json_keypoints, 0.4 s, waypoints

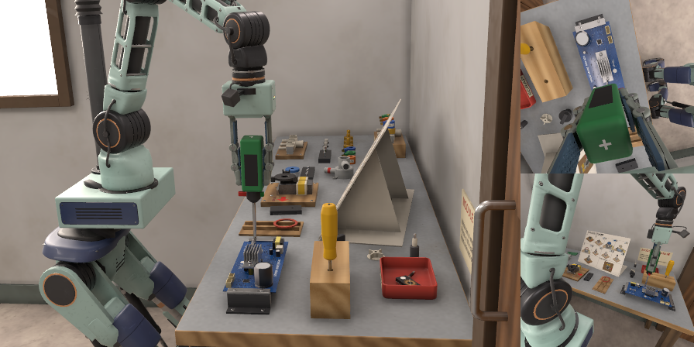R 401 -262 218, -1 0 -100, -100 -1 1, 41. Base. Camera 612 -1420 556, -16 95 -28, 99 15 -5
{"arm": {"points": [401.9, -262.2, 338.3, 431.3, -261.7, 218.1, 370.3, -262.3, 218.6]}, "base": [0.0, 0.0, 0.000]}

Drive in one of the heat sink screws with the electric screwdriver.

{"arm": {"points": [401.9, -262.6, 319.5, 427.0, -262.2, 199.4, 375.3, -262.7, 199.7]}, "base": [0.0, 0.2, 0.000]}
